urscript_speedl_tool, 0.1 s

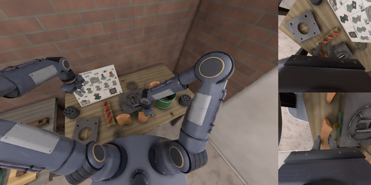R 45 654 294, 1 100 0, -44 0 90, 25. L -372 487 356, -1 100 0, 34 0 94, 19. Base. Camera 1592, 0 80 60, 100 0 0

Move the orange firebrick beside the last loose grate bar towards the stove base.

speedl(in_tool([-0.001, -0.001, 0.019, -0.01, 0.04, -0.03]), a=5) # right
rq_move(254) # right
speedl(in_tool([0.000, 0.000, 0.000, 0.00, 0.00, 0.00]), a=5) # left
rq_move(210) # left
set_base([0.000, 0.000, 0.00])
